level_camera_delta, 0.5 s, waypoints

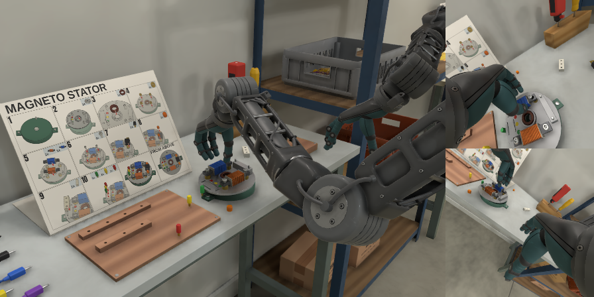R 305 421 923, 0 100 0, -77 0 64, 96, tips 15 -12 123, 21 106 124, 4 106 125, -13 107 122. L -3 452 963, 12 99 10, 64 0 -76, 30, tips 15 -25 124, 21 -70 125, 4 -70 125, -12 -71 121. Base. Camera 529, 0 41 91, 100 -1 0

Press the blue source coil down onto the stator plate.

R500500500 L500502500500501499502t500501500i500500500m500500500r500500500 B500500500
